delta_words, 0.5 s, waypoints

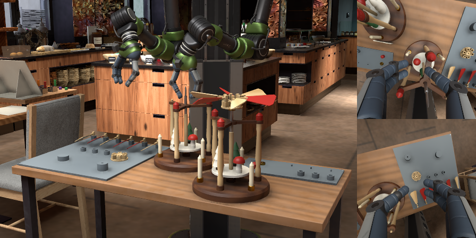R -207 228 1767, -25 97 -6, -77 -16 62, 30, tips 0 -24 145, 12 23 147, -12 23 146. L 26 268 1694, 5 100 -5, -92 7 39, 33, tips 0 25 145, 12 -25 147, -12 -25 147. Base. Camera 539, 0 21 98, 100 1 0

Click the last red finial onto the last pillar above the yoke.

R right 213 down 15 near 55 tipaway 3 ccw 5 tipright 8 close 1t500500500i500501500m500500500 L right 193 down 60 away 45 ccw 8 tipleft 5 open 1t500500500i500500500m500500500 B500500500
